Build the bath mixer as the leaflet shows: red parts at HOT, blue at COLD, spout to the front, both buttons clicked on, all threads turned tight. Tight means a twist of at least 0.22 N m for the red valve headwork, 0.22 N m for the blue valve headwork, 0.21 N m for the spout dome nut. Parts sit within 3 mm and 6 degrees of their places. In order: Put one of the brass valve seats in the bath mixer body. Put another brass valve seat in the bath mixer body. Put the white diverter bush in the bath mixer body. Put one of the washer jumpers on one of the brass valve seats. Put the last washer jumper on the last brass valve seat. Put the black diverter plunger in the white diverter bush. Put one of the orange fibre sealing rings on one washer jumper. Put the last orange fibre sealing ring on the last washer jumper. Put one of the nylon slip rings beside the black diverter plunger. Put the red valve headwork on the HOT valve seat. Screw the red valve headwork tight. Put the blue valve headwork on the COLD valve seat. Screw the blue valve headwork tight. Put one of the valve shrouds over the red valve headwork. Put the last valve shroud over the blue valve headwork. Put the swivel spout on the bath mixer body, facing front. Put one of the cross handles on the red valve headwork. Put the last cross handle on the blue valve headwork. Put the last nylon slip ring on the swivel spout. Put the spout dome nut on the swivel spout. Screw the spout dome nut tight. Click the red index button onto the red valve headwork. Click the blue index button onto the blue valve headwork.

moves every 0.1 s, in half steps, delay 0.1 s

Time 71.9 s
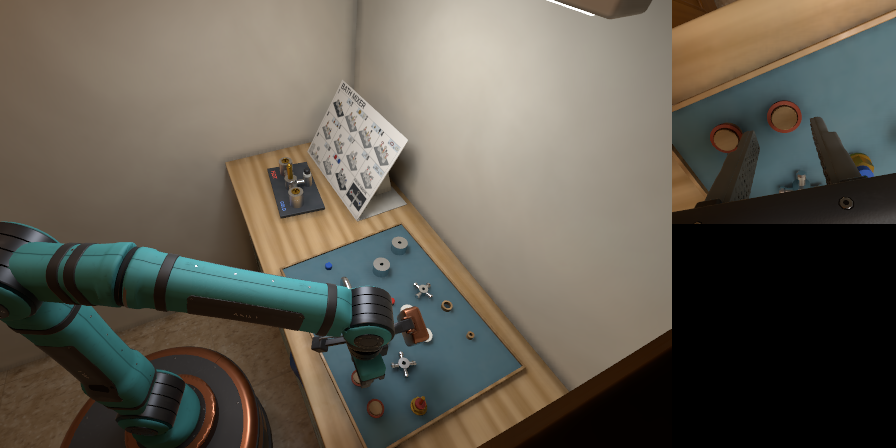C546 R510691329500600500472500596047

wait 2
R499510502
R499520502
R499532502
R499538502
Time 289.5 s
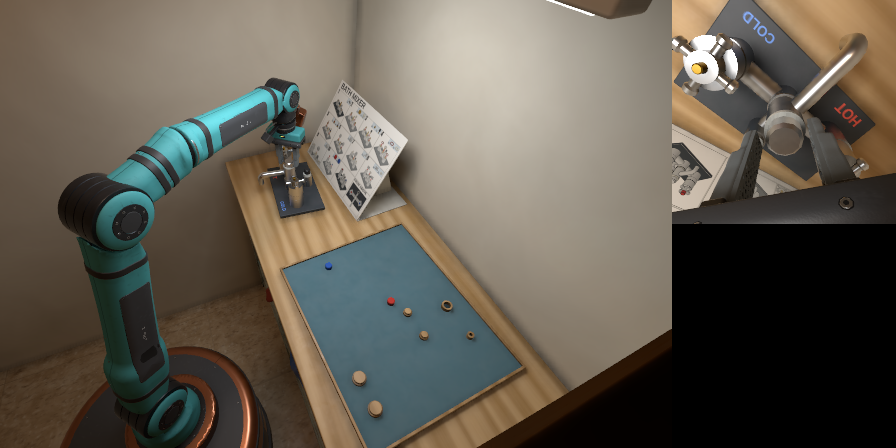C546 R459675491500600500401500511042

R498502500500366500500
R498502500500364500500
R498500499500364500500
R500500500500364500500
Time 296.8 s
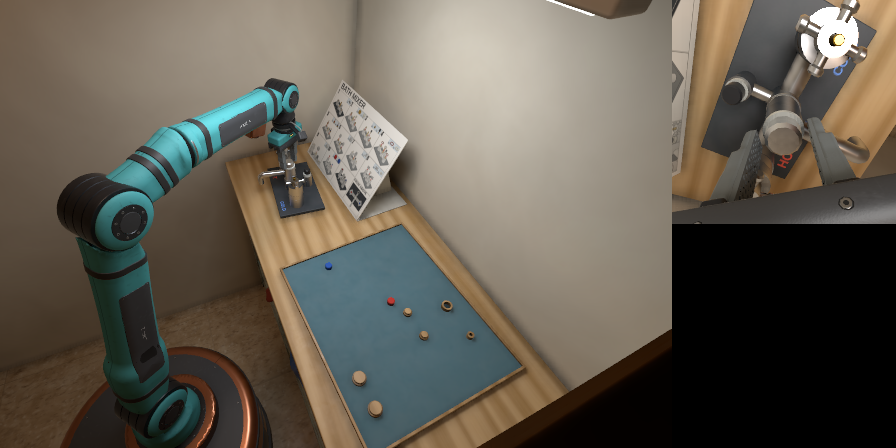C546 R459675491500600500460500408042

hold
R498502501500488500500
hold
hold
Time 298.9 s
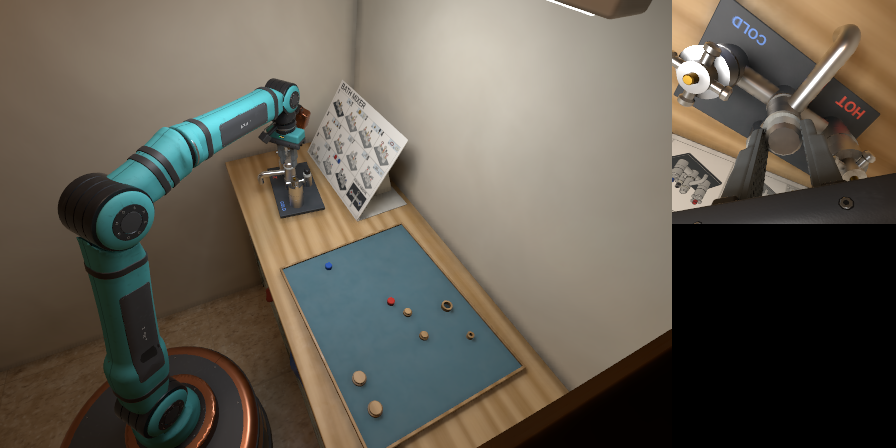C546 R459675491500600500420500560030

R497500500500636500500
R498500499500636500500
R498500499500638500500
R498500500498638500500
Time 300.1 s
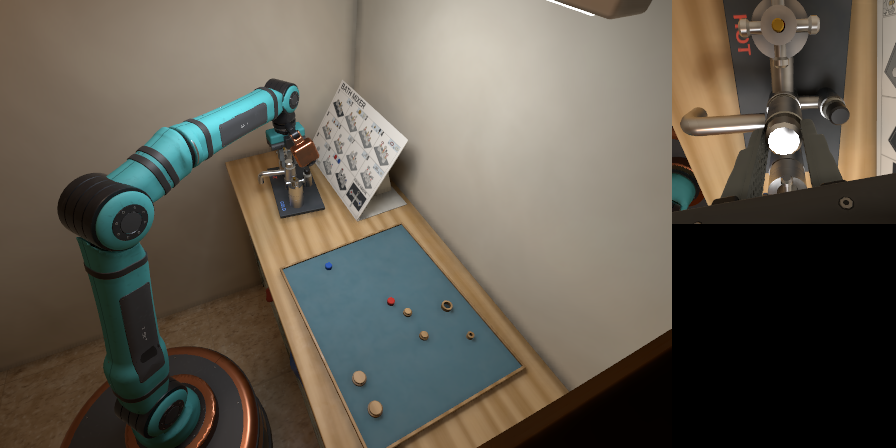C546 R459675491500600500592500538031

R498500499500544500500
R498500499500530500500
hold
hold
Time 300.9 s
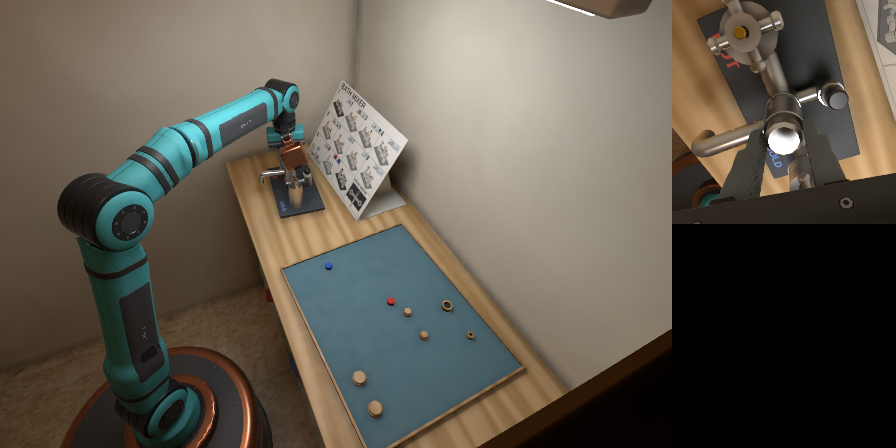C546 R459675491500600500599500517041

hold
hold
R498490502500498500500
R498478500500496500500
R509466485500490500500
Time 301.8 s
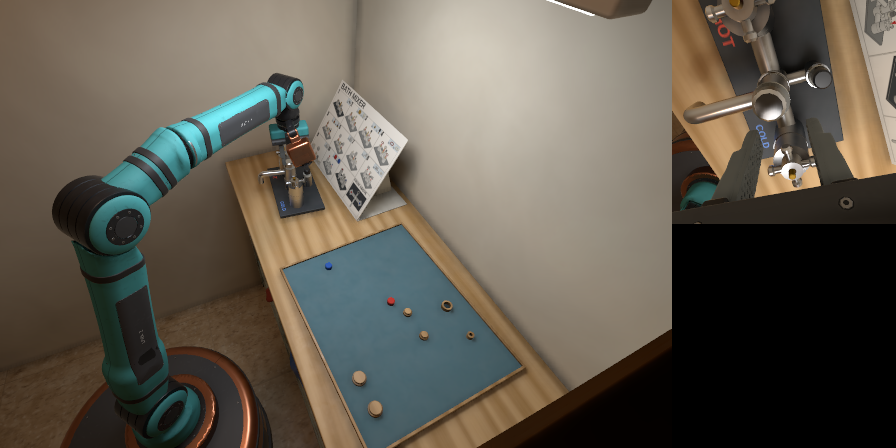C546 R466669482500600500596500527040

R569514391500478500492
R570518388498478499500
R570522389498478499500
R570524388499478497500
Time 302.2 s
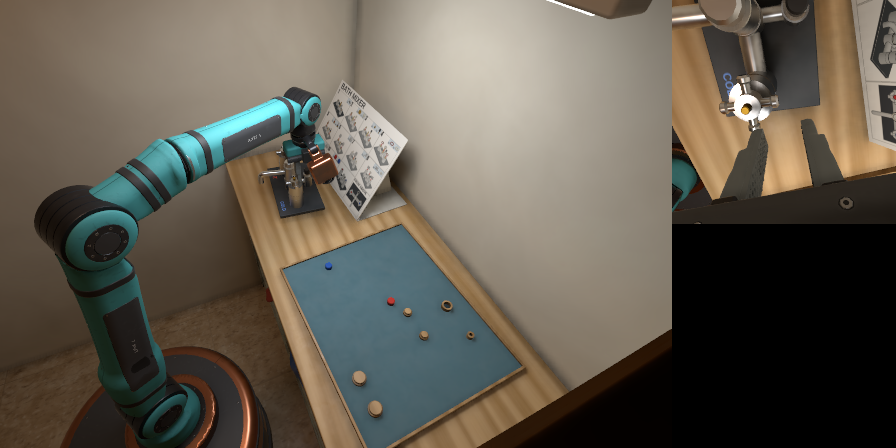C546 R478672463499600500592501540032

R570524389499478497500
R571524390499478497500
R571524390498478499500
R569522390498478499500
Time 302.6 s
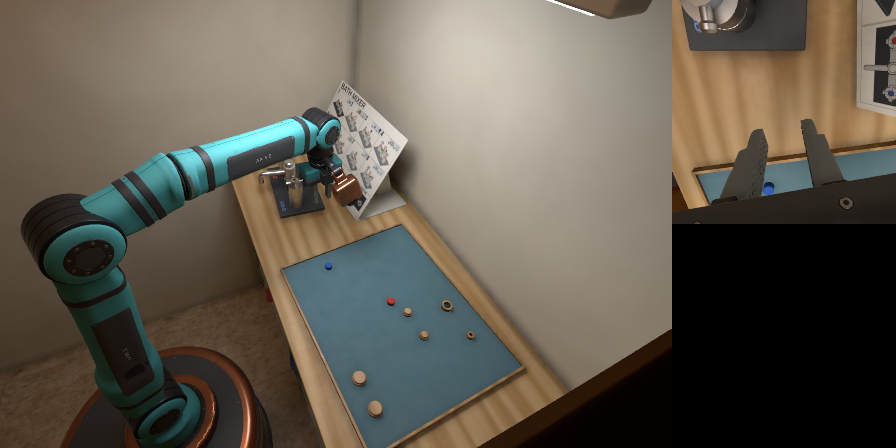C546 R490675444499600500585500552032

R569524390498478499500
R570524390498478499500
R570524390498478499500
R570524390500478497500
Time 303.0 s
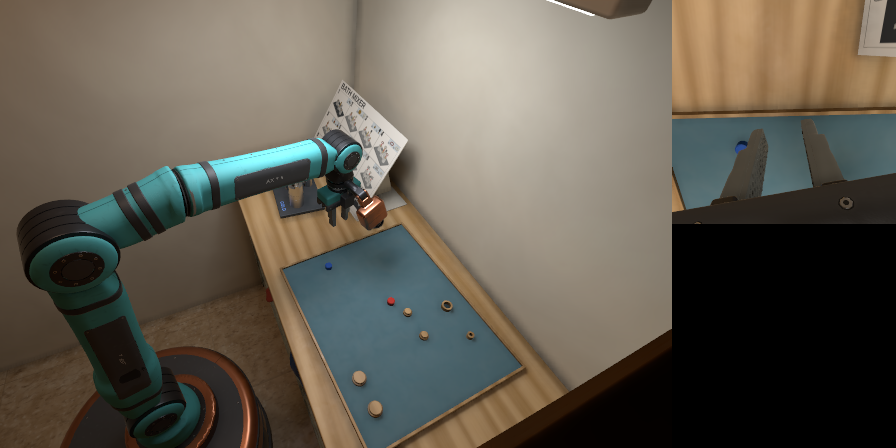C546 R502679424499600500578501563032

R571522390500478497500
R570524389498478499500
R571524388499478499500
R572524391499478499500
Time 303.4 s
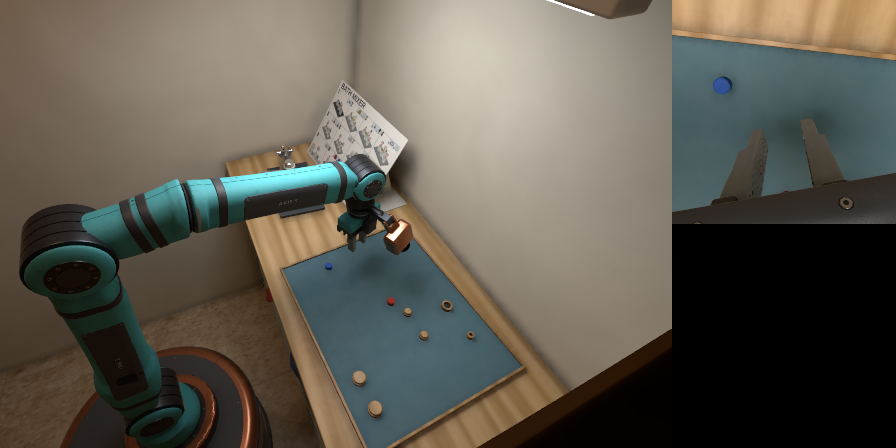C546 R515683405499600500568500573032

R571524392499478499500
R567524398499478498500
R560524406499478498500
R550522421499482498500
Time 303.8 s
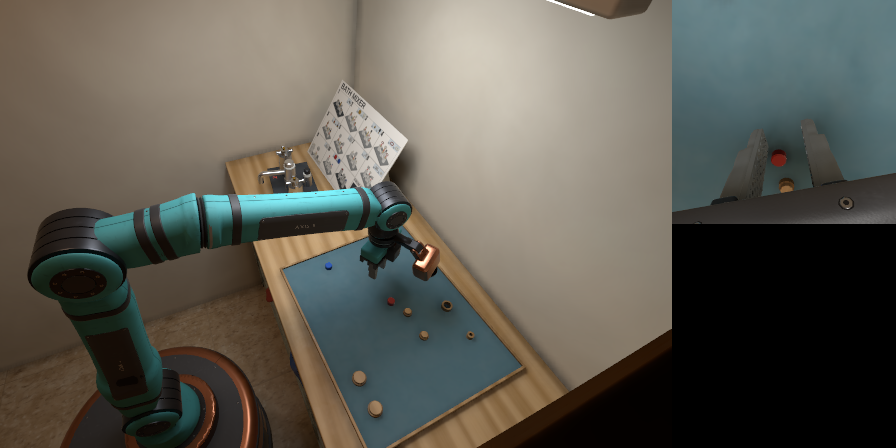C546 R526687387499600501558500581032

R542520435499486498500
R529518454
R519516471
R508510486
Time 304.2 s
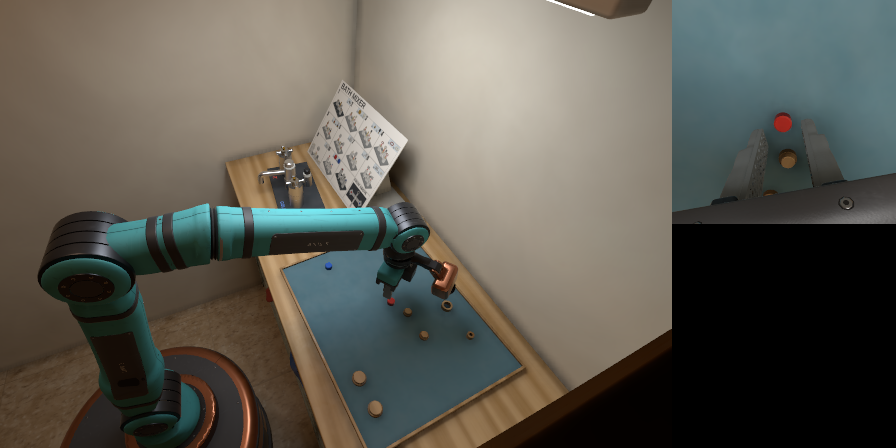C546 R532690378500600500553500585032

hold
R499502498500498500500
hold
hold
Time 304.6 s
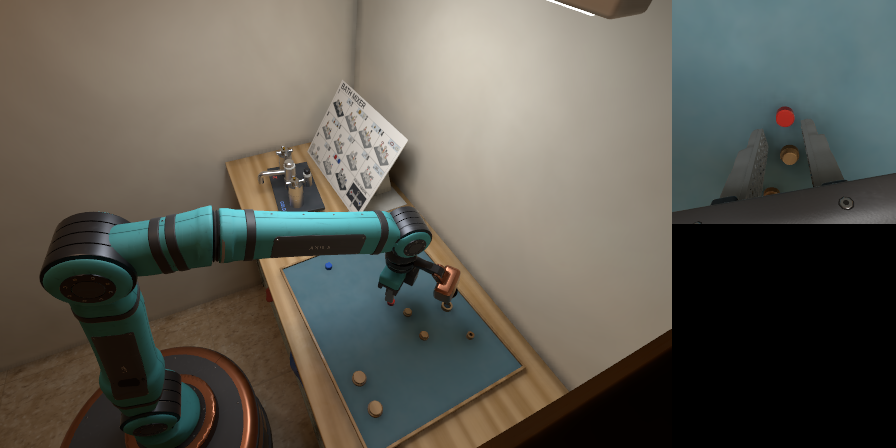C546 R533691377500600500552500585032

R499510503
R499520503
R499534503
R498538501
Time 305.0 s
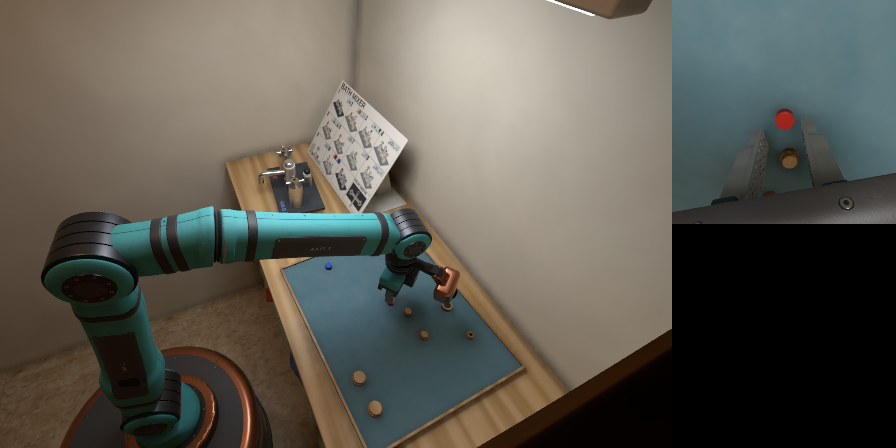C546 R533694377500600500552500585032

R498538501
R498532501
R498524501
R498516501
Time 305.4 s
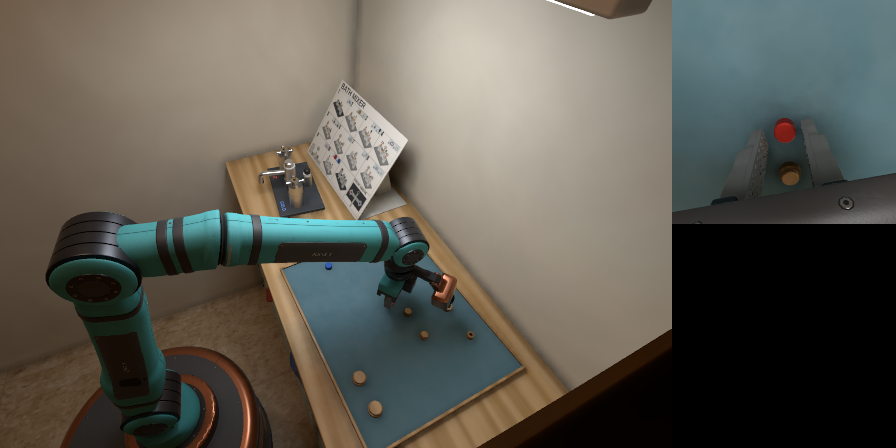C546 R533700377500600500552500585032

hold
hold
hold
R498500501500500500477
hold
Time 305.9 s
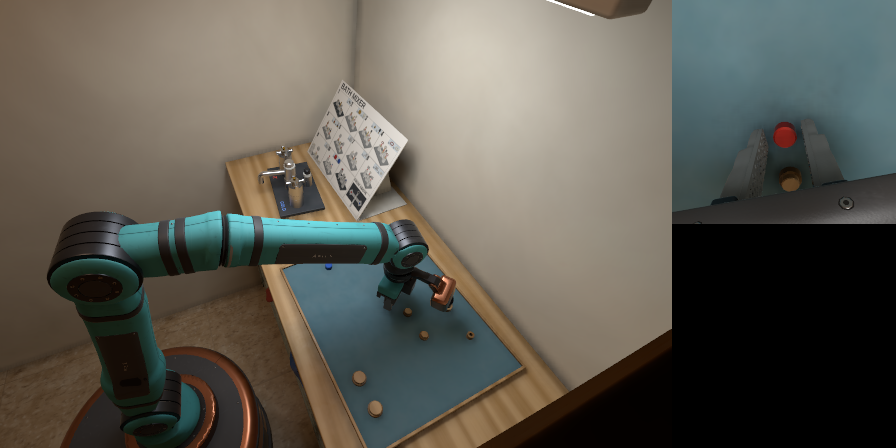C546 R533701377500600500552500585032

hold
hold
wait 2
R495490508500498500500
R490480518500494500500
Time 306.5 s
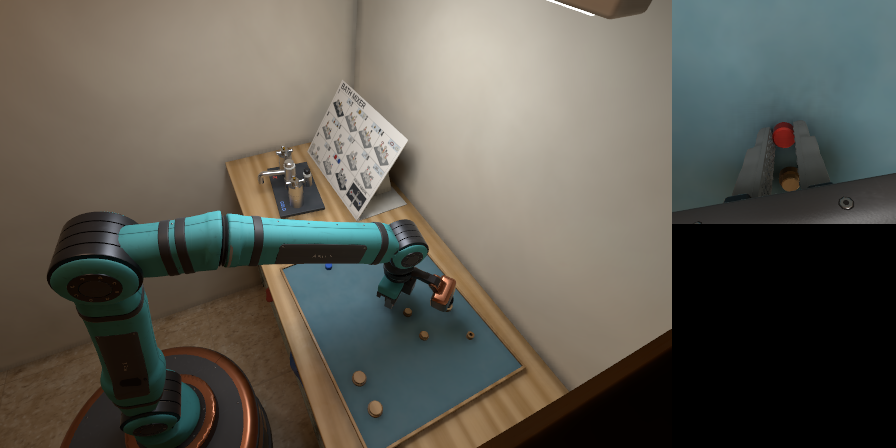C546 R533701377500600500552500585019

R477470540499488498500
R461466563499484498500
R447464588500482500500
R436464605500480500500
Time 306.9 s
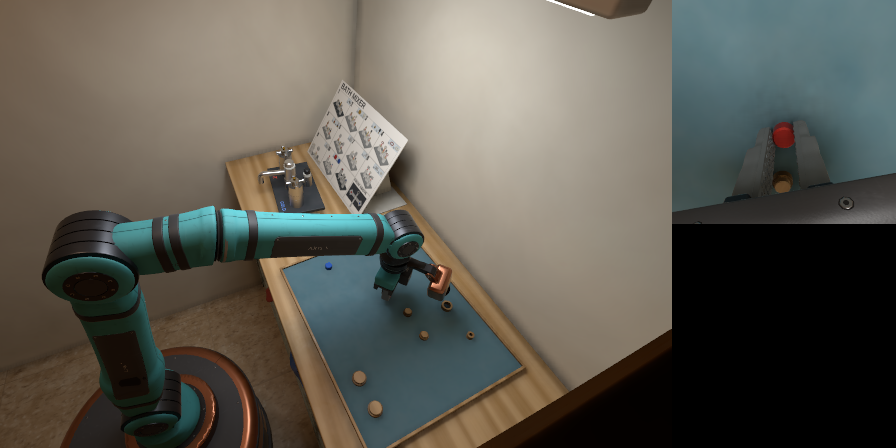C546 R529696384500600500546500589019

R432468614501480502500
R429470619501480502500
R429470619501480502500
R428470618500480500500
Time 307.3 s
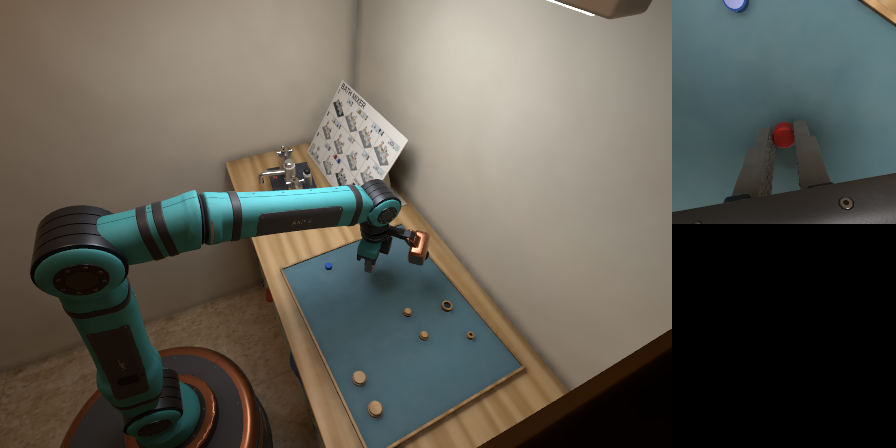C546 R517690404500600499535501594019

R428470619502480499500
R429470619503480501500
R430470618502480501500
R429470619500480502500
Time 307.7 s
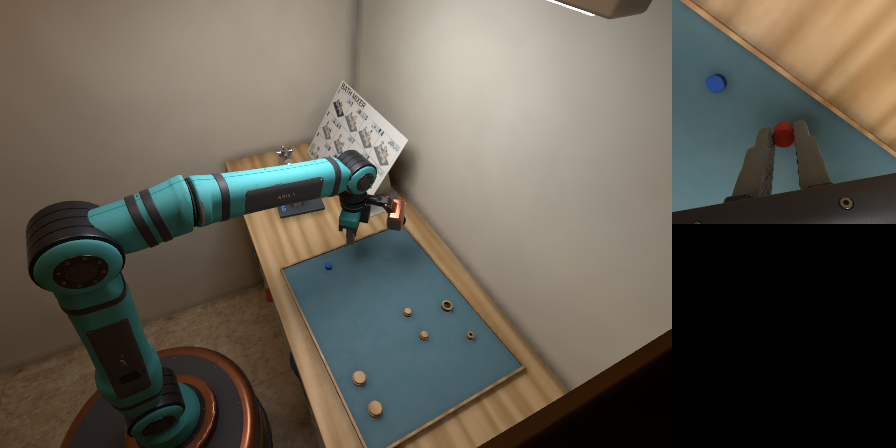C546 R505685424500600500523500597019

R428472618500480500500
R429472619500480500500
R428472619502480502500
R428470618502480502500
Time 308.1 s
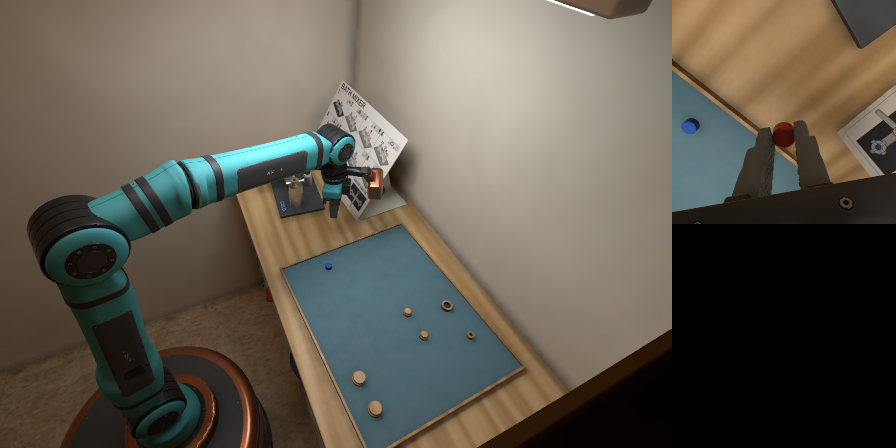C546 R493679444501600499511501599019

R429470619502480502500
R428472619500480502500
R428472619500480500500
R427472619502480500500
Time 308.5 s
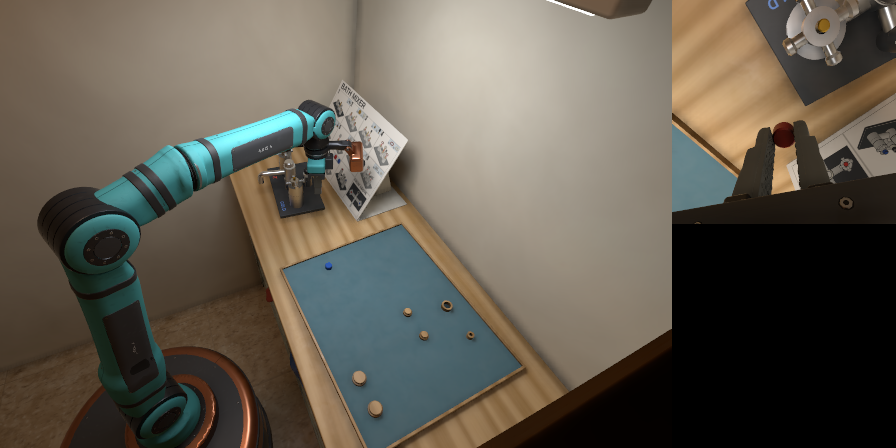C546 R481674464500600499499501600019

R429472620502480500500
R429470620502480502500
R430472620500480502500
R428472617500480502500
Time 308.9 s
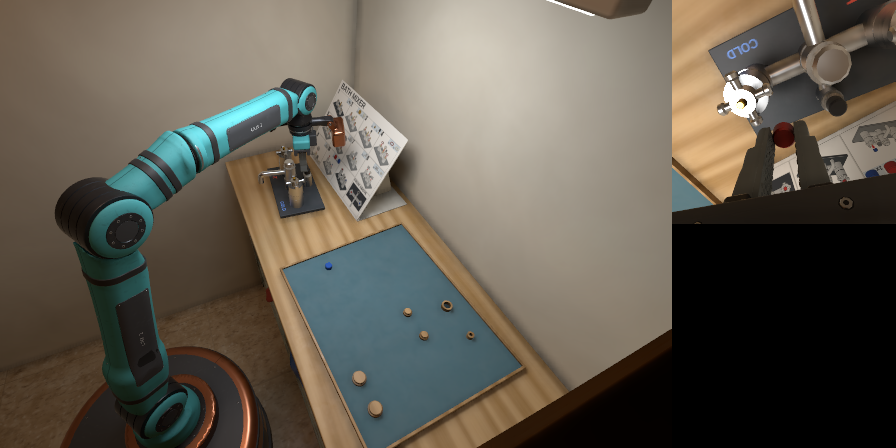C546 R469669485500600500487500599019

R431476611500480500500
R438480601502480500500
R448486585502484500500
R457492568502488500500
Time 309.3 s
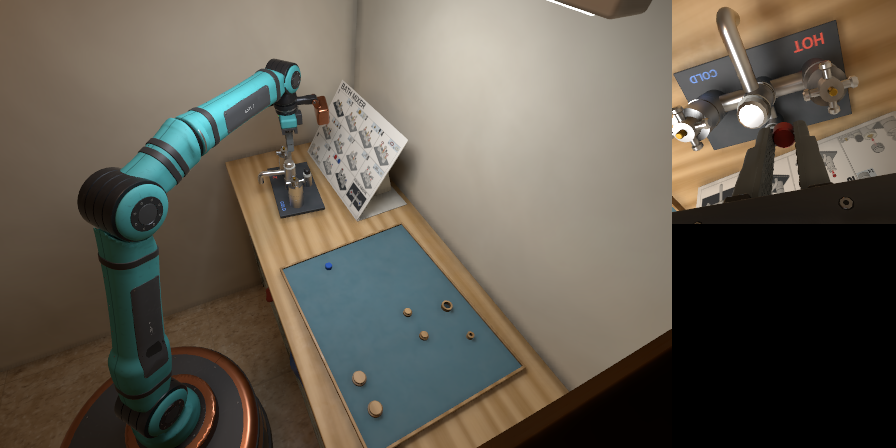C546 R458665503500600499475501597019

R471498546
R482504526
R491506510
hold
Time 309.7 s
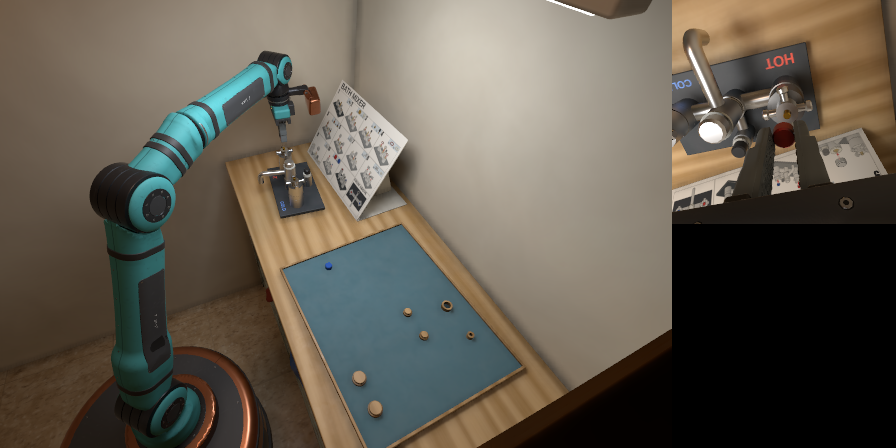C546 R453664511500600500471500596019

hold
R498500499
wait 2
R498508499
R498516499
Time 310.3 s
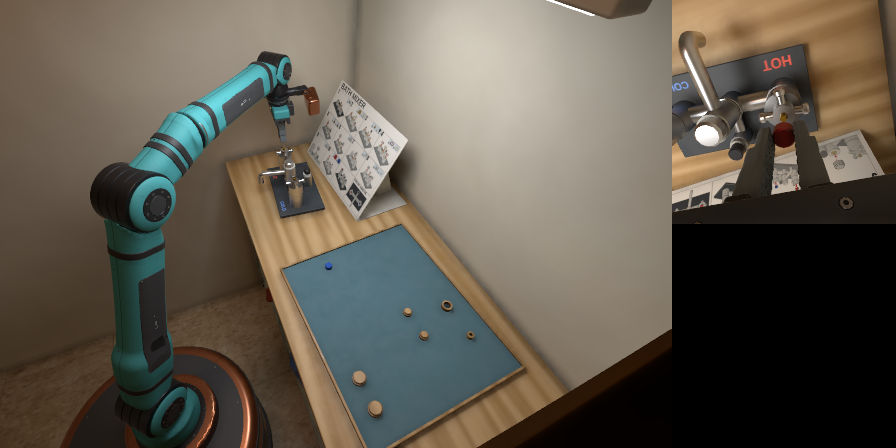C546 R453665512500600500472500596019

R498524499
R498528499
R498526499
R498522499
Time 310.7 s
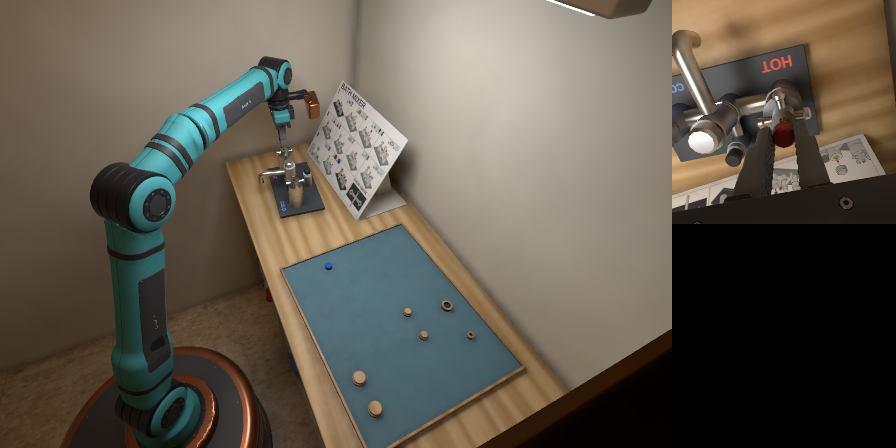C546 R453669512500600500472500596019

R499518498
R498516499
R498514499
R498514499
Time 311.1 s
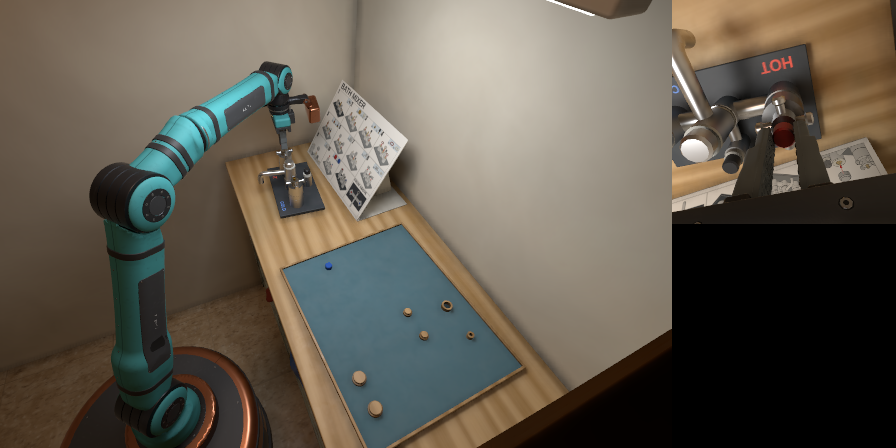C546 R453672512500600500472500596019

R498514499
R498512499
R498510499
R498512499
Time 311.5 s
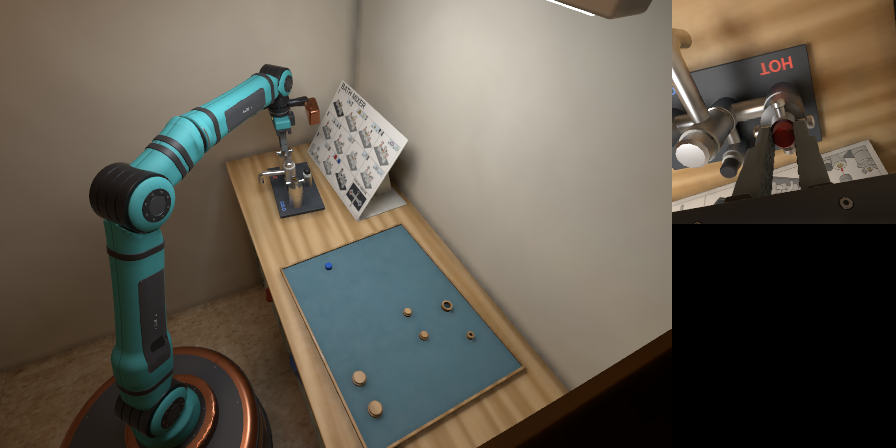C546 R453674512500600500472500596019

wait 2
R500506500
R500500500
R498496499
R498494499
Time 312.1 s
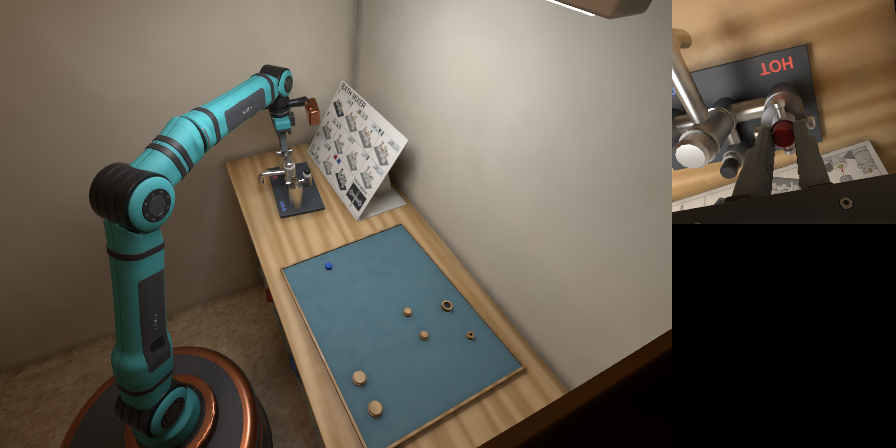C546 R453674511500600500471500596019

hold
hold
R498500499
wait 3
R498500499500500500511
hold
hold
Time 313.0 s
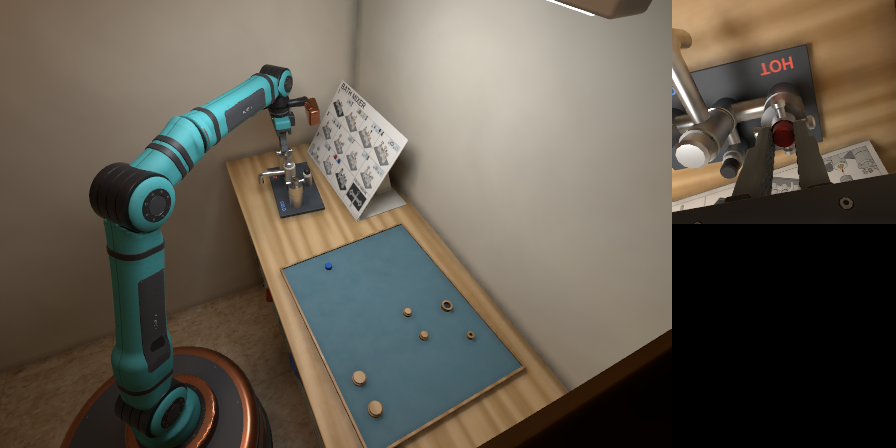C546 R453674512500600500471500596030

hold
hold
R499486498
R501470496
R506454479
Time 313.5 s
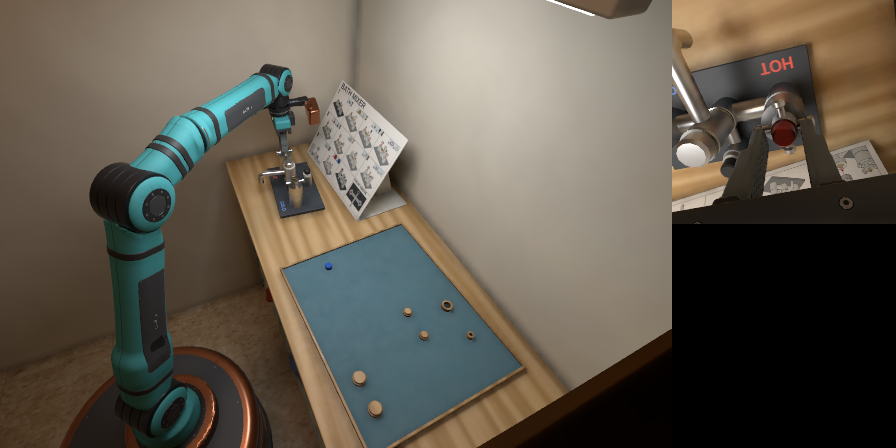C546 R453672511500600500471500596030

R516450455
R528460421
R536478394
R542500379
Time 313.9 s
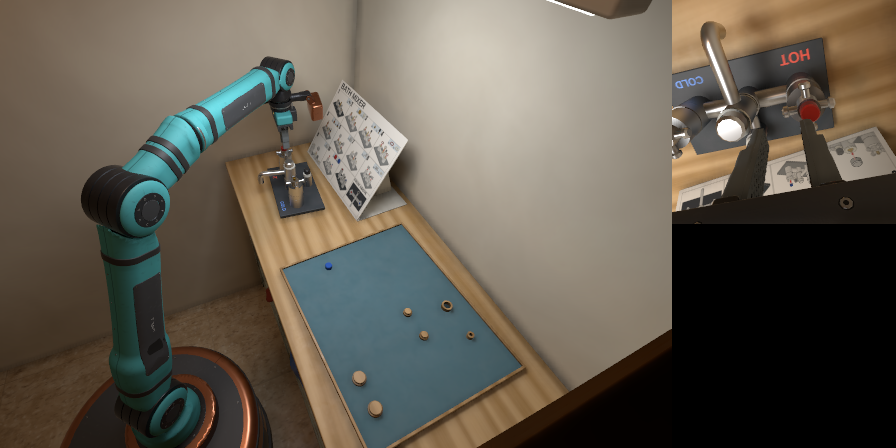C546 R458665500500600500471500596030

R544512373
R544520371
R544524371
R544526373
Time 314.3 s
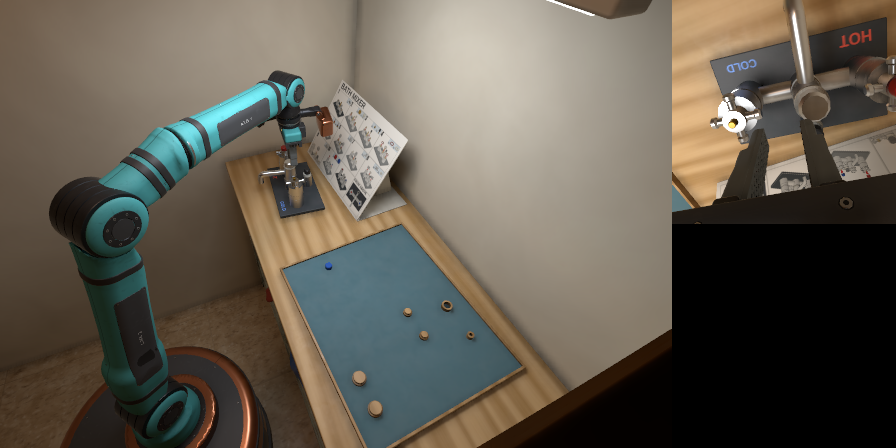C546 R466668478500600500471500596030

R546526374
R546526374
R544524373
R543524375
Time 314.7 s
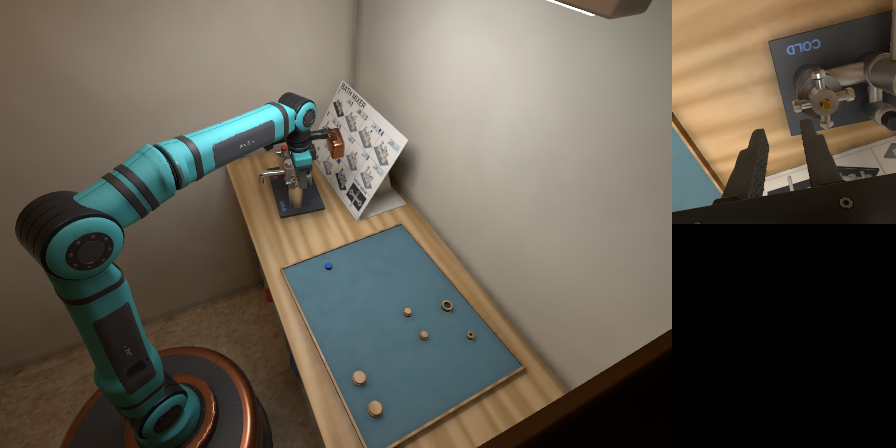C546 R474672456500600501471499596030

R543526375
R545526376
R545526376
R545528376
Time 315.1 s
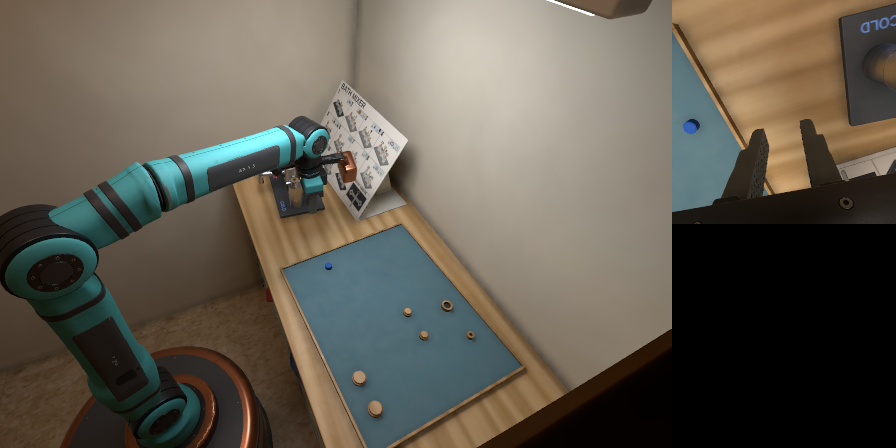C546 R482677434499600501471499596030

R545532378
R541538385
R537542398
R530546419
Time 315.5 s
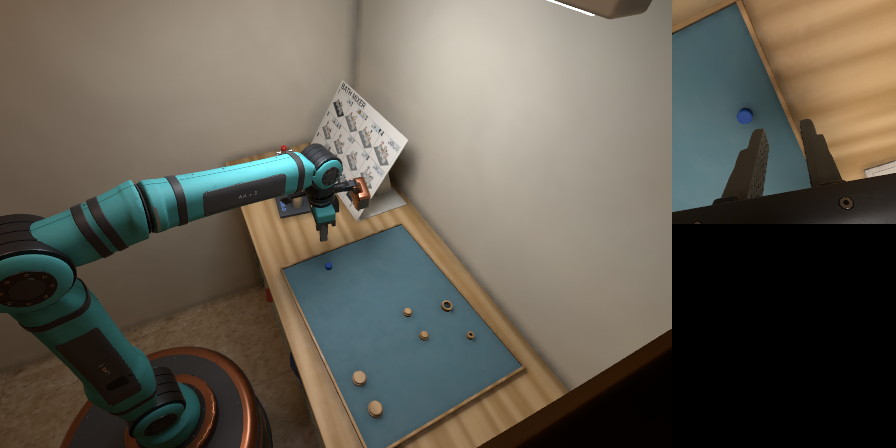C546 R489683414500600501472499596030

R521548442
R512544466
R505534485
R502520494
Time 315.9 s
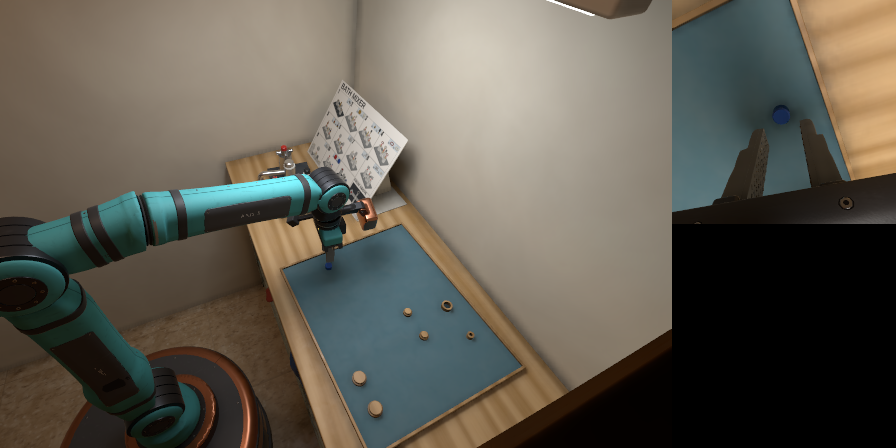C546 R492690406500600500471500596030

hold
hold
R499502502
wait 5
R499502504
hold
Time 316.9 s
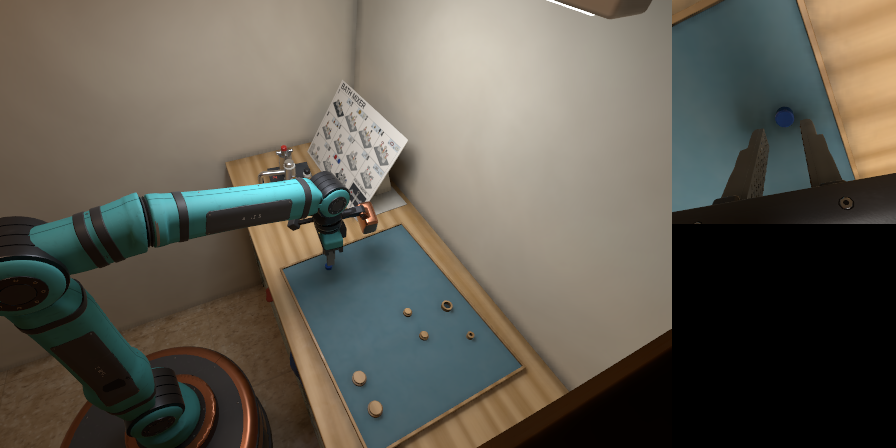C546 R492691406500600500471500596030

hold
R500500500
R500500500
R500504500
R499514502
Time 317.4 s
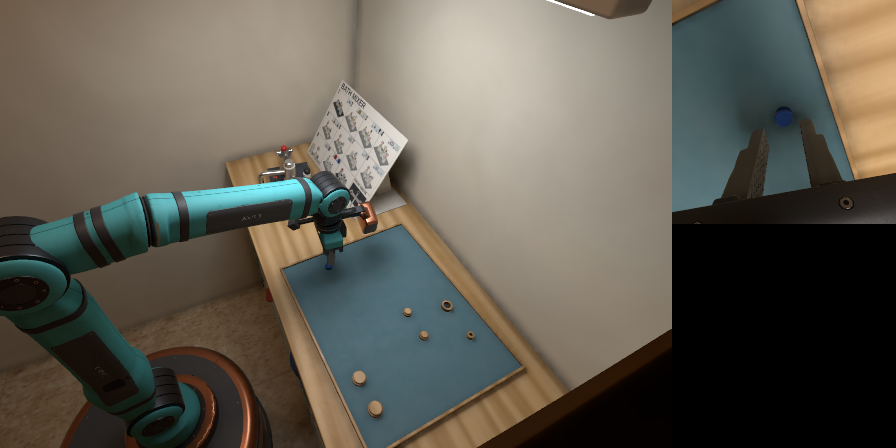C546 R492691406500600500471500596030

R499526502
R499536502
R499540502
R498538501
